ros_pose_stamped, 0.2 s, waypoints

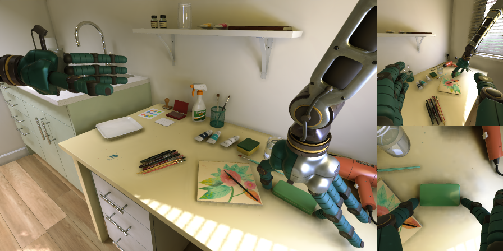R 755 -295 29, 30 -5 -95, -16 -99 0, 132, tips 0 -82 232, 37 160 210, 0 78 234, -37 160 210. L 550 245 356, 68 -72 -9, -73 -69 -1, 202, tips 0 120 232, 37 -117 234, 0 -117 234, -37 -117 234. Camera 211 -279 492, 73 52 -45, 58 -81 1
right_pose: {position: {x: 0.7551, y: -0.2951, z: 0.0287}, orientation: {x: 0.985, y: -0.079, z: 0.153, w: 0.015}}
right_gripper: {position: 0.1315}
right_thumb: {thumb_x: 0.0000, thumb_y: -0.0819, thumb_z: 0.2316}
right_index: {index_x: 0.0368, index_y: 0.1605, index_z: 0.2101}
right_middle: {middle_x: 0.0000, middle_y: 0.0779, middle_z: 0.2343}
right_ring: {ring_x: -0.0368, ring_y: 0.1604, ring_z: 0.2101}
left_pose: {position: {x: 0.5505, y: 0.2447, z: 0.3565}, orientation: {x: 0.678, y: -0.296, z: 0.619, w: 0.263}}
left_gripper: {position: 0.2017}
left_thumb: {thumb_x: 0.0000, thumb_y: 0.1196, thumb_z: 0.2318}
left_index: {index_x: 0.0368, index_y: -0.1169, index_z: 0.2345}
left_middle: {middle_x: 0.0000, middle_y: -0.1169, middle_z: 0.2345}
left_ring: {ring_x: -0.0368, ring_y: -0.1169, ring_z: 0.2345}

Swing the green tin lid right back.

right_pose: {position: {x: 0.7553, y: -0.2954, z: 0.0281}, orientation: {x: 0.985, y: -0.079, z: 0.153, w: 0.015}}
right_gripper: {position: 0.1231}
right_thumb: {thumb_x: 0.0000, thumb_y: -0.0787, thumb_z: 0.2316}
right_index: {index_x: 0.0369, index_y: 0.1645, index_z: 0.2062}
right_middle: {middle_x: 0.0000, middle_y: 0.0711, middle_z: 0.2342}
right_ring: {ring_x: -0.0369, ring_y: 0.1644, ring_z: 0.2062}
left_pose: {position: {x: 0.5506, y: 0.2447, z: 0.3565}, orientation: {x: 0.678, y: -0.296, z: 0.619, w: 0.263}}
